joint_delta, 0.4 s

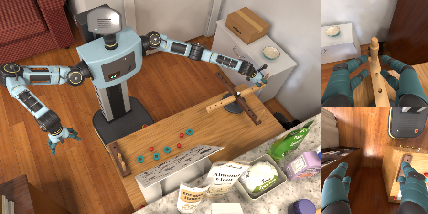R joints 35 119 -29 122 115 -85 -75, 323 -426 931, 0 0 -100, 0 100 0, 112, tips 19 -66 131, 19 66 131, -19 66 131, -19 -66 131. L joints 49 56 -22 45 17 -64 143, 527 758 823, 23 68 -70, 95 -31 0, 28, tips 19 22 131, 19 -22 131, -19 -22 131, -19 22 130. Torso joints 567. Base. Camera 1011 -355 2087, -44 31 -84, 56 83 2

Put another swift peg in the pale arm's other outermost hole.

R499499500500499500500500 L366574514732577426558499t500499500i500501500m500501500r500499500 B500500500
